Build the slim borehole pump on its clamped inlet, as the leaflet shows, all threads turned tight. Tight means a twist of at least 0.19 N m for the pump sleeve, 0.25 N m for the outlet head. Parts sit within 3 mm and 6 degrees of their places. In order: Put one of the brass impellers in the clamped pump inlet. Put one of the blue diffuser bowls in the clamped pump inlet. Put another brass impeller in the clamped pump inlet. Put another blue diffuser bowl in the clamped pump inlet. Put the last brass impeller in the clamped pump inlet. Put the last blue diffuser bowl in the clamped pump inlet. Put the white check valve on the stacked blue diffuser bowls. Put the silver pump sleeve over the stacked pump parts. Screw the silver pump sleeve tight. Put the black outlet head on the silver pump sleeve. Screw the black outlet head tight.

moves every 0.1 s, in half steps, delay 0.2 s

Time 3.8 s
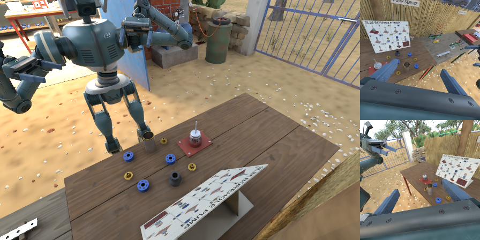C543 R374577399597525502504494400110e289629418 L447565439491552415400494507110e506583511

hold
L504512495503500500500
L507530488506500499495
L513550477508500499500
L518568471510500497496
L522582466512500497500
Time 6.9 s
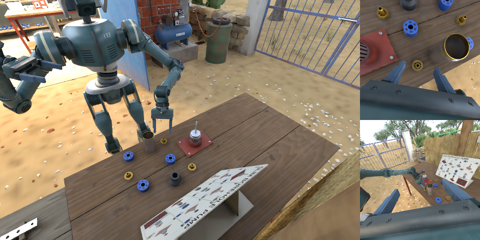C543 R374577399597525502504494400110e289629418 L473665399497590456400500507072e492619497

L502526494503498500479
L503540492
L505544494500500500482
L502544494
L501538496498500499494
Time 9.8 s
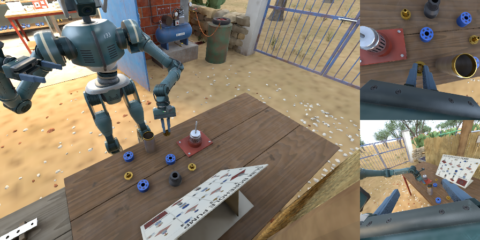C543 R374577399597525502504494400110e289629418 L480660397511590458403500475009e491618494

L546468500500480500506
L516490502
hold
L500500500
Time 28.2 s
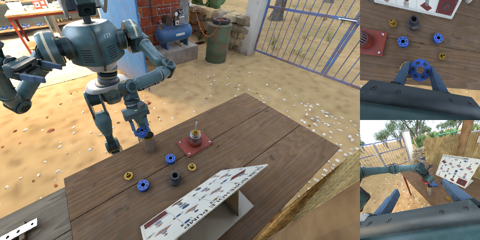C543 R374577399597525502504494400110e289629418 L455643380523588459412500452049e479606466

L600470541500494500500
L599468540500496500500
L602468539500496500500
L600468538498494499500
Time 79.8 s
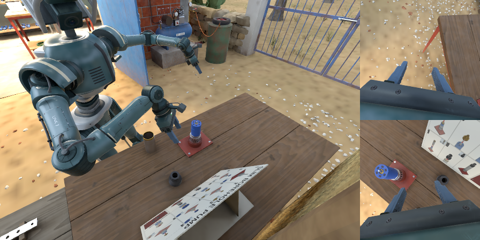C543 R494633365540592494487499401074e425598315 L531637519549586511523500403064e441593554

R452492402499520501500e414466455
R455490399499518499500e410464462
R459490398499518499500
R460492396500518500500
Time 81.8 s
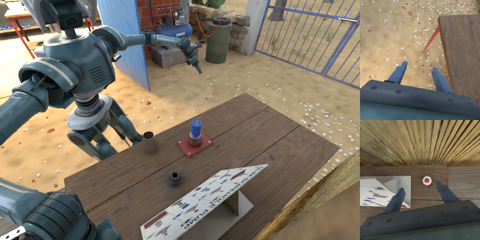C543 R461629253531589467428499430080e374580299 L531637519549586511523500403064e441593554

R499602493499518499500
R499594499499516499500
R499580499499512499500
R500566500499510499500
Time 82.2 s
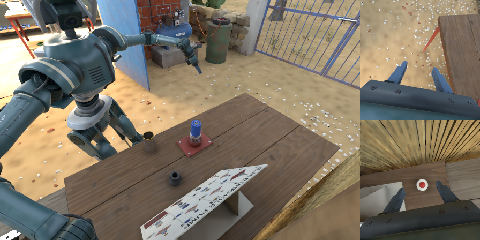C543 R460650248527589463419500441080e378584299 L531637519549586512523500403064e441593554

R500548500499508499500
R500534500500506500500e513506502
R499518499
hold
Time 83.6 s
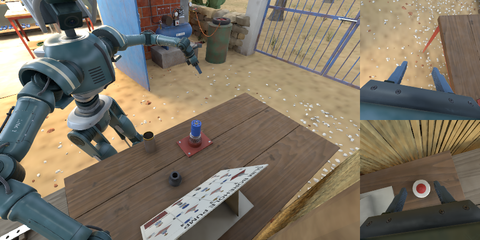C543 R462671246525588460415500448070e387594300 L531637519549586512523500403064e441593554

R500522500
R500510500
hold
hold
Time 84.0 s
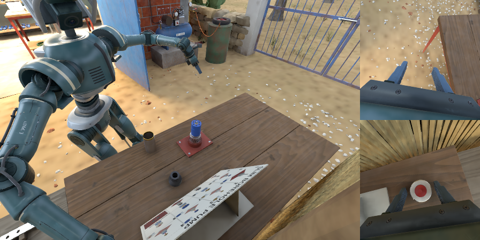C543 R462678245525588460415500448070e390597302 L531637519549586512523500403064e441593554

R500500500500500500473
hold
hold
hold
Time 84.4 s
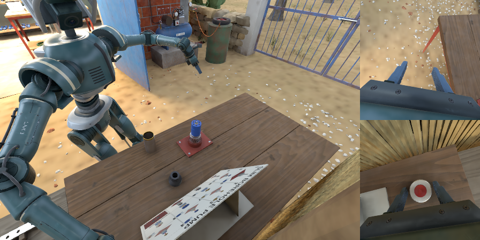C543 R462679245525588460415500448061e390597302 L531637519549586512523500403064e441593554

hold
hold
hold
R500500500500500500490
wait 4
R500478500500496500500
R501454501500492500500
R501426501500490500500
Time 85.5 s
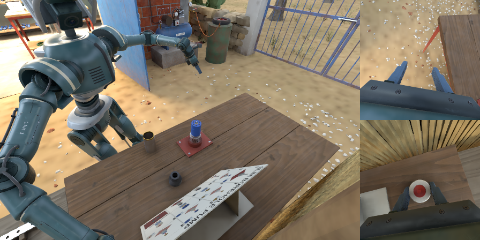C543 R462679245525588460415500448049e390597302 L531637519549586512523500403064e441593554

R501410501501488501500
R500398500501484501500
R501392501500484500500
R503390503500484500500
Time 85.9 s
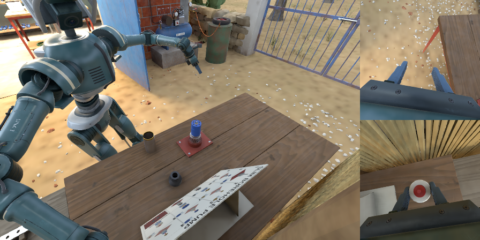C543 R462665245528588461419500442049e385591300 L531637519549586512523500403064e441593554

R503392503500484500500
R501390504500482500500
R501394510500482500500
R507402533500480500500
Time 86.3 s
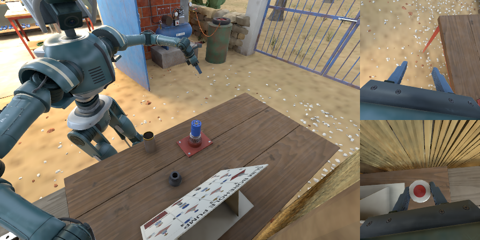C543 R463641246532588465426500432049e379584299 L531637519549586512523500403064e441593554

R509418558500478500500
R510448585500478500500
R511478601500480500500
R513500608501482501500
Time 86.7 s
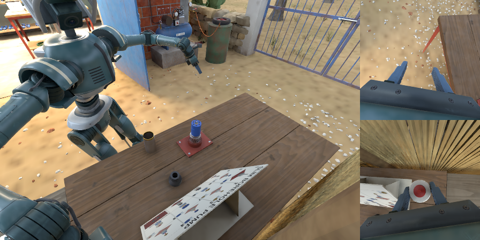C543 R464621253537588470437499422049e375580299 L531637519549586512523500403064e441593554

R514510609501484501500
R513514610503484500500
R513514610501484499500
R513512610500482500500
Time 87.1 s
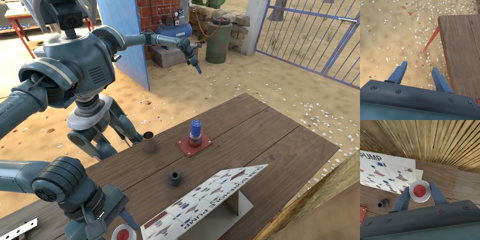C543 R467619275540588475448499414049e371578299 L531637519549586512523500403064e441593554

R516512611501482501500
R517512609501482501500
R520512609500482500500
R523510609500482500500
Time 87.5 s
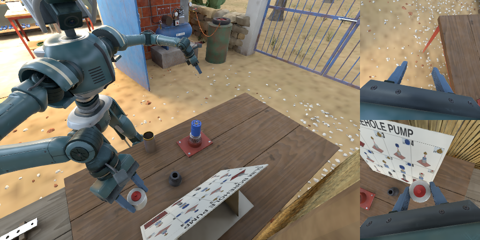C543 R470621298543588480459499409049e372578299 L531637519549586512523500403064e441593554

R527512608500484500500e561524499
R531512606500484500500e571524504
R534512606501482499500
R535514605503482500500
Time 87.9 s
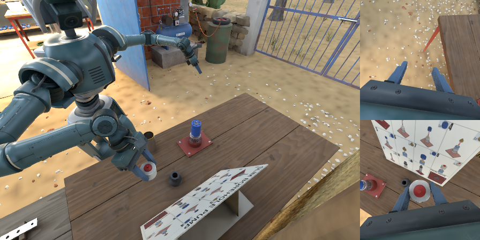C543 R475624322545588486471499404049e382583299 L531637519549586512523500403064e441593554

R537514604501482501500
R541512602500482500500
R545512601500484500500
R548514601500484500500
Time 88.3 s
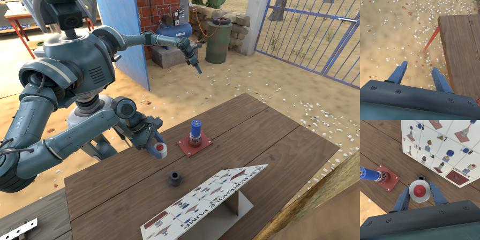C543 R482627344546588492484500401049e399590302 L531637519549586512523500403064e441593554

R548514598500484500500e587520549
R553514597500482497500e581512552
R554512595500482497500e578514560
R551512587500484500500e569512559
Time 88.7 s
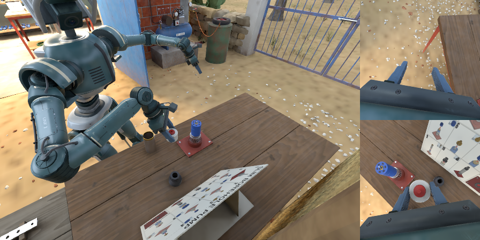C543 R492630366546589498496500400049e419596311 L531637519549586512523500403064e441593554

R549512578500486500500
R543510567501488499500
R535508556501490499500
R526506541500492500500
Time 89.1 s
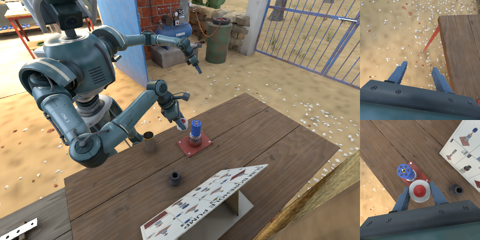C543 R504632384547588503508499400049e434598323 L531637519549586512523500403064e441593554

R518504527
R510502516
hold
hold
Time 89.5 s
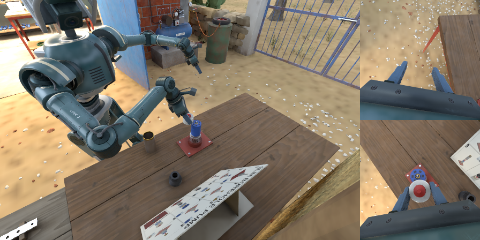C543 R510634394546588506513499401049e440599331 L531637519549586512523500403064e441593554

hold
hold
R513500502
R525502503
R535502505
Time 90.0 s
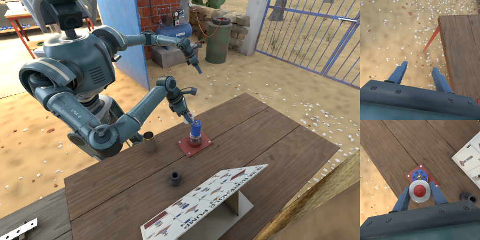C543 R510634394547588506513500401049e441599332 L531637519549586512523500403064e441593554

R535502505
R530502505
R523502503
R513506502
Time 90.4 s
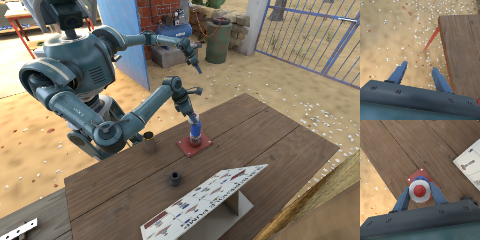C543 R516635395546589506513500401049e444599335 L531637519549586512523500403064e441593554

R503510500
R500514500
R500514500
R500514500
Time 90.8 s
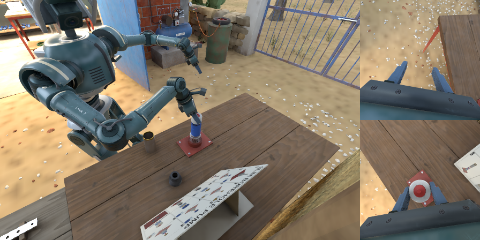C543 R520636396546588506513499401049e445599337 L531637519549586512523500403064e441593554

R499512501
R499512501
R499510501
hold
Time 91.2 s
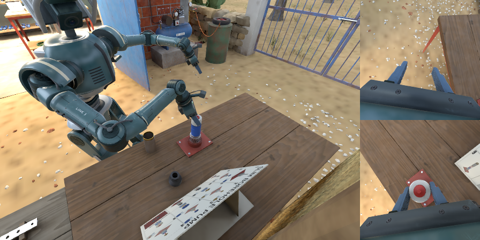C543 R520639396547588505513499401049e444600337 L531637519549586512523500403064e441593554

hold
R499504501499498501515
R499502501
R500500500500500500500
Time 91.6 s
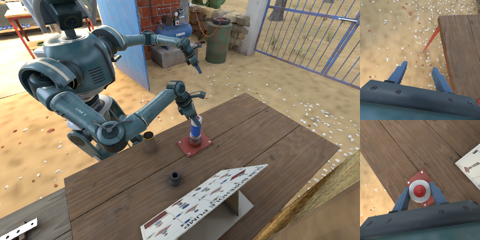C543 R520639396547588506513500401049e444601337 L531637519549586512523500403064e441593554

hold
hold
R500498500
hold
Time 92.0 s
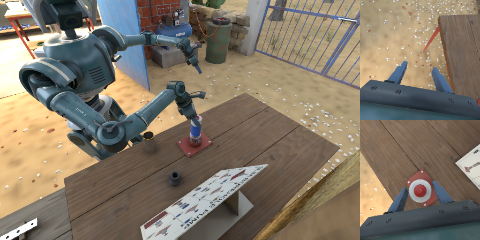C543 R519640396547588506514499401064e444601337 L531637519549586512523500403064e441593554

hold
R496478499500500503503
R490454498498500507506
R484430498498500513500
R476422498498500516505
R448440492497500520500
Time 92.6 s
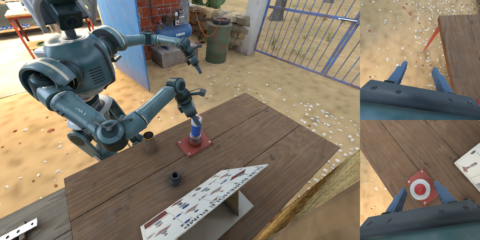C543 R518635395545589506513499401070e445598337 L531637519549586512523500403064e441593554

R418472488497500523503
R403510483497500523500
R397538483497500520504
R396554482497500520500
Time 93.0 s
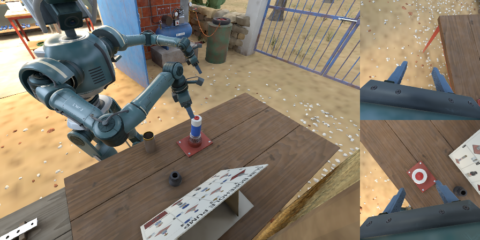C543 R508623394532594504514500401078e445592335 L531637519549586511523500403064e441593554

R396554482497502520503
R396552482498502518500
R397552483497500517500
R403550486498500516500
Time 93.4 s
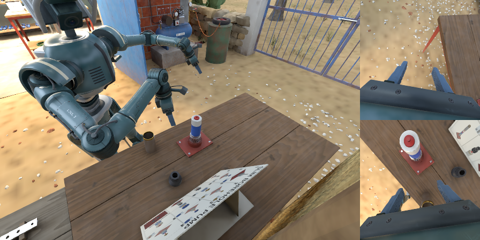C543 R486632391519598502513500401085e438597327 L531637519549586511523500403064e441593554

R412546488498500513504
R427542488498500513500
R442536489498500513500
R462530495498500513500
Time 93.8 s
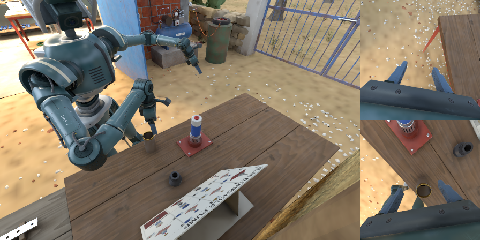C543 R466642388509600501513500401089e429602321 L531637519549586511523500403064e441593554

R477524497498500510500
R490514498
hold
R500500500
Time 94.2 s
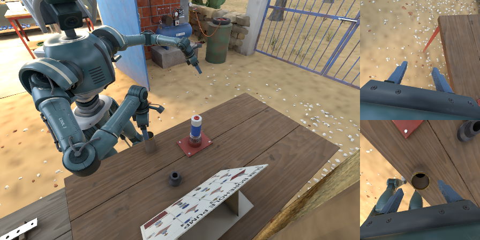C543 R457648386501600500513500401089e426605319 L531637519549586512523500403064e441593554

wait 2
R504514499
R509528497500500500494
R507542499
R506550500500500500496
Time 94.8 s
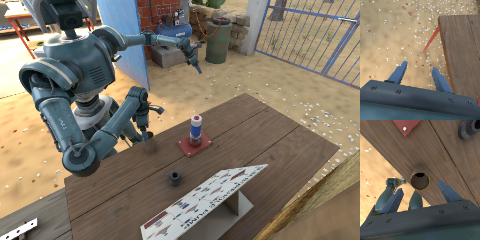C543 R457650386501600500513500401089e425606319 L531637519549586512523500403064e441593554

R503550500
R501546499
R500534500
R500524500
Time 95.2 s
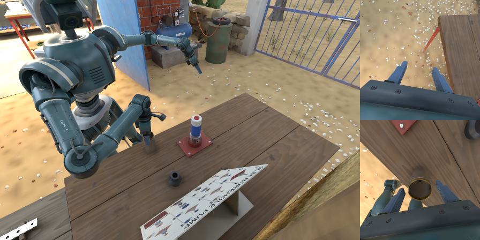C543 R458660386500600500513499401080e424610319 L531637519549586512523500403064e441593554

R500512500500500500500
R500504500500500500497
R500500500500500500497
R500500500500500500470
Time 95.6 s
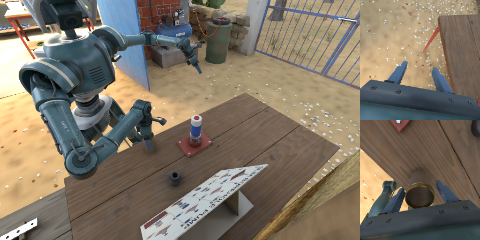C543 R458665386500600499513499401080e422612320 L531637519549586512523500403064e441593554

hold
hold
hold
hold
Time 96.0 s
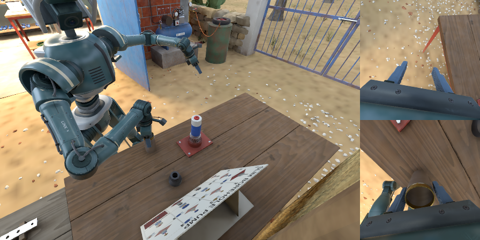C543 R458665386500600500513499401059e422612320 L531637519549586512523500403064e441593554

hold
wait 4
R503480500500488500500
R508458500500476500500
R525440500500468500500
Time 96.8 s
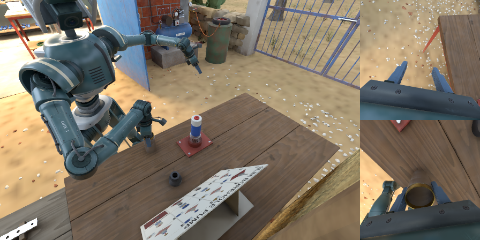C543 R458665386500600500514500401058e422612320 L531637519549586512523500403064e441593554

R542430501500466500500
R559424501500466500500
R568424501500466500500
R571428498500466500500
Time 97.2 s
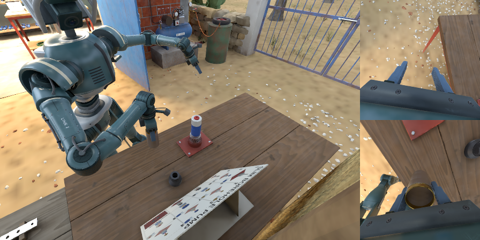C543 R464652386500600500537500407058e427606320 L531637519549586512523500403064e441593554

R568432498500464500500
R569434499500464500500e538444522
R569434499500464500500e536436523
R568434498500464497500e532442524
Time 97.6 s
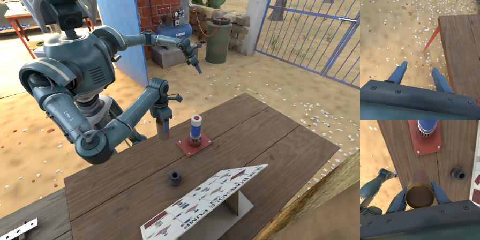C543 R479638385499600500560500420058e435598325 L531637519549586512523500403064e441593554

R566434499501462499500e529442527
R568434498500462500500e531440534
R569432499500464500500e531444540
R568436501499464499500e526450544
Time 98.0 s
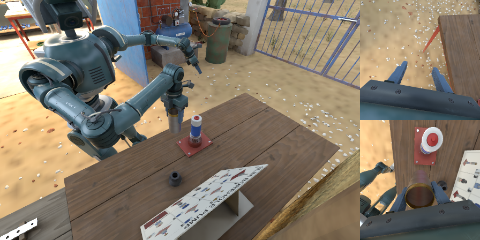C543 R494624385499600500579501439058e443585330 L531637519549586512523500403064e441593554

R569436499500466497500e522440546
R565446498501466499500e522452548
R559458498501464499500e521464550
R544488499500464500500
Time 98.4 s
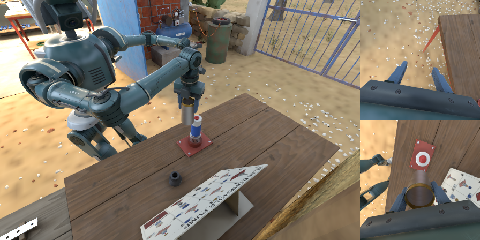C543 R508611385500600500592500461058e449573340 L531637519549586512523500403064e441593554

R530510499499466499500
R514522500499472499500
R504524499500482500500
R500514500
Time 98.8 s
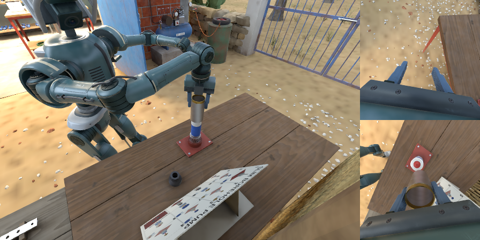C543 R517609385500600500599500485058e452569348 L531637519549586512523500403064e441593554

R500504500500498500500
hold
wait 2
R500500517
R502502537
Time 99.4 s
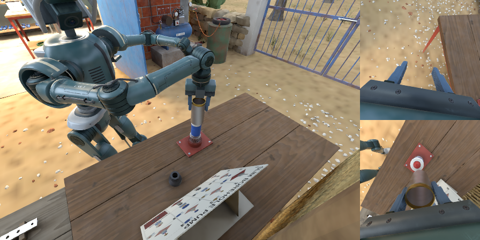C543 R517612384500600500600500491058e453571348 L531637519549586512523500403064e441593554

R504504550
R502506548
R502514531
R501520516
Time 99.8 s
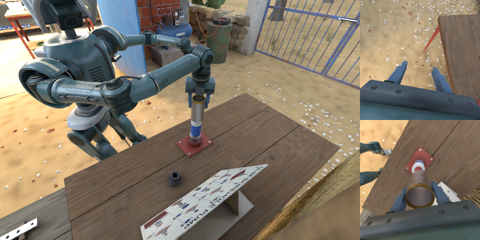C543 R517613391500600500600500491058e454571353 L531637519549586512523500403064e441593554

R501520504
R499518501
R499516499
R499514499
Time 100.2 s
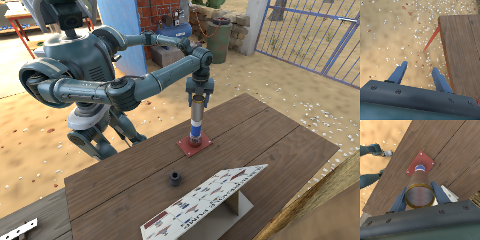C543 R518617395500600500600500491058e455573355 L531637519549586512523500403064e441593554

R500508500
hold
hold
hold
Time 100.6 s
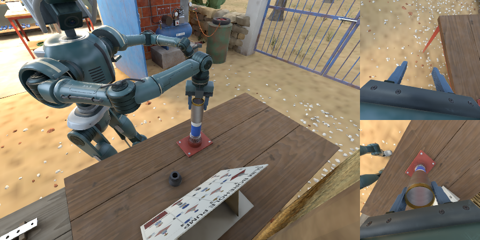C543 R518620395500600500600500491058e455574355 L531637519549586512523500403064e441593554

R500510500
R500524500
R500540500
R500546500
R500550500
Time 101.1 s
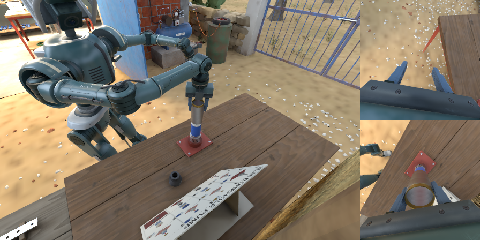C543 R518623395500600500600500491058e455576355 L531637519549586512523500403064e441593554

R499552499
R499552499
R500548500
R500538500
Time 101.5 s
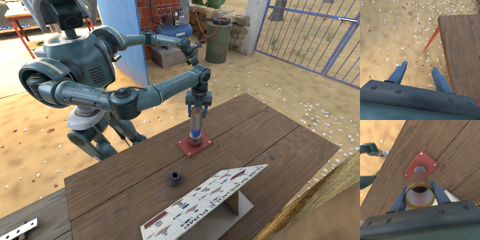C543 R518633395500600500600500491058e455581354 L531637519549586512523500403064e441593554

R500530500
R500520500
R500512500
R500506500
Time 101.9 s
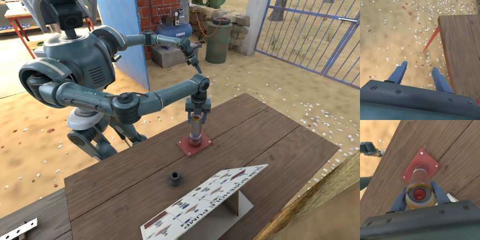C543 R518643395500600500600500491058e455586354 L531637519549586512523500403064e441593554

R500504500
R500506500
R500506500
hold
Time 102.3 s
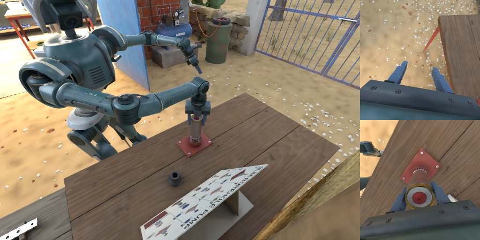C543 R518645395500600500600500491058e455587355 L531637519549586512523500403064e441593554

hold
R499504501
R499506501
hold
hold
R500498500
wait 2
